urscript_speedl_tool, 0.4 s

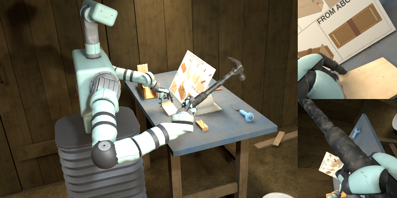R 92 594 1252, -27 -32 91, 64 65 41, 0, tips 33 56 80, 18 29 62, -2 29 60. L 32 926 1902, 7 99 -14, -87 0 -48, 46, tips 12 0 105, 12 -80 106, 5 -38 53. Base. Camera 973, -3 42 91, 100 8 0

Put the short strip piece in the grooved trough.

speedl(in_tool([0.000, 0.000, -0.001, 0.00, 0.00, 0.00]), a=5) # right
rq_move(255) # right
set_thumb([0.000, 0.000, 0.000]) # right
set_index([0.000, 0.000, 0.000]) # right
set_middle([0.000, 0.000, 0.000]) # right
speedl(in_tool([0.041, 0.002, -0.041, -0.01, -0.60, 0.01]), a=5) # left
rq_move(156) # left
set_thumb([0.000, 0.000, 0.000]) # left
set_index([0.000, 0.000, 0.000]) # left
set_middle([0.000, 0.000, 0.000]) # left
set_base([0.000, 0.000, 0.000])
